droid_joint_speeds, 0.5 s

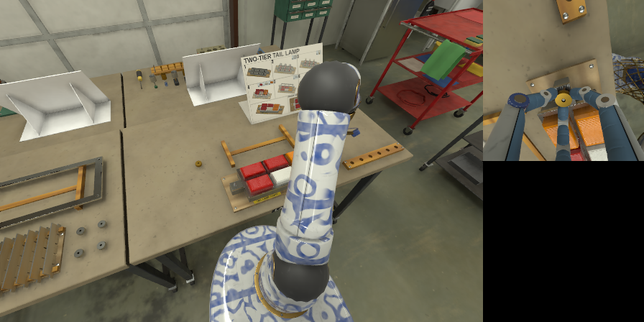R joints 18 36 -29 98 22 52 166, 430 -307 920, 1 0 -100, -74 68 0, 23, tips 0 -19 146, 17 10 146, -17 9 146. Torso joints 530. Base. Camera 12 131 1547, 59 -16 -79, -26 -97 0

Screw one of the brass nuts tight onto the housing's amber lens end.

[-0.02, 0.00, -0.03, -0.01, 0.02, 0.02, -0.48, 0.80, 0.000, -0.014, 0.002, 0.014, 0.007, 0.003, -0.017, 0.010, 0.005, -0.001, 0.000, 0.000, 0.000]
